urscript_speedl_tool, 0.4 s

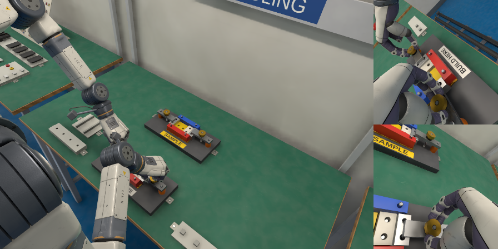R -83 757 498, -1 100 0, 88 1 47, 22, tips 14 28 124, 24 65 125, 6 65 125, -9 41 57, -21 40 52. L -236 758 621, 1 100 0, -68 0 74, 22, tips 15 -28 124, 24 -65 125, 6 -65 125, -10 -41 57, -22 -41 52. Base. Camera 832, 3 70 71, 100 -4 0

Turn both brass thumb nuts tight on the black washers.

speedl(in_tool([0.001, -0.001, -0.002, -0.02, 0.02, 1.30]), a=5) # right
rq_move(236) # right
set_thumb([0.000, 0.000, 0.000]) # right
set_index([0.000, 0.000, 0.000]) # right
set_middle([0.000, 0.000, 0.000]) # right
set_ring([-0.002, 0.002, -0.001]) # right
set_little([0.000, 0.000, 0.000]) # right
speedl(in_tool([-0.001, 0.002, 0.001, 0.01, -0.01, 1.29]), a=5) # left
rq_move(237) # left
set_thumb([0.000, 0.000, 0.000]) # left
set_index([0.000, 0.000, 0.000]) # left
set_middle([0.000, 0.000, 0.000]) # left
set_ring([-0.002, -0.002, -0.002]) # left
set_little([-0.002, -0.004, -0.004]) # left
set_base([0.000, 0.000, 0.000])
